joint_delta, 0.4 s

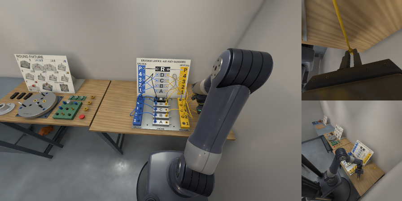R joints 13 37 98 -35 70 -41, 368 -195 73, -41 -46 -79, 75 -67 0, 13. Torso joints 502. Base. Camera 17 158 662, 63 4 -78, 6 -100 0

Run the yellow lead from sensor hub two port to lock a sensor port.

R536394511624521465487 B500500500
